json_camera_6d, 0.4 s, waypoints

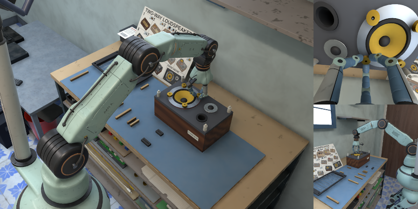R 186 -44 1429, 0 72 70, -34 -66 67, 17, tips 0 -15 146, 15 8 146, -14 9 146. Base. Camera 1115, 0 -72 -70
{"arm": {"position": [0.186, -0.044, 1.429], "rotation": [-0.940, 0.238, -0.244, -0.341, -0.657, 0.672], "gripper": 0.017, "thumb": [0.000, -0.015, 0.146], "index": [0.015, 0.008, 0.146], "middle": [-0.014, 0.009, 0.146]}, "base": [0.000, 0.000, 0.000]}

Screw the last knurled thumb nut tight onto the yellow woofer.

{"arm": {"position": [0.185, -0.045, 1.428], "rotation": [-0.829, -0.393, 0.398, 0.559, -0.576, 0.597], "gripper": 0.002, "thumb": [0.000, -0.004, 0.140], "index": [-0.001, -0.001, 0.137], "middle": [0.000, -0.001, 0.138]}, "base": [0.000, 0.000, 0.000]}
